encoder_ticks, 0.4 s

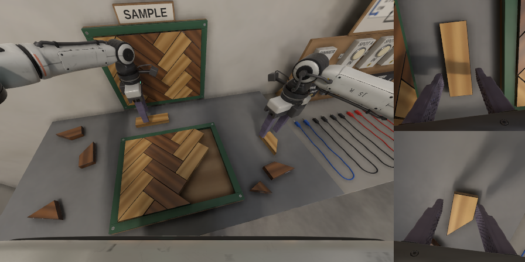R joints 76 51 -79 92 -98 91 18, 495 -290 56, -1 0 -100, 39 -92 0, 59. L joints 96 27 -112 61 104 -76 -43, 592 228 55, 0 0 -100, -96 -27 0, 59. Torso joints 386. Base. Head 0 52. Camera 146 0 498, 62 0 -78, 0 -100 0
2916,2627,1151,3098,928,3083,2249,59,3141,2354,772,2747,3237,1184,1560,59,386,0,0,2048,2048,2635

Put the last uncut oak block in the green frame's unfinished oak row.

2915,2623,1150,3094,928,3083,2249,59,3141,2357,772,2749,3235,1185,1560,59,386,0,0,2023,2047,2634
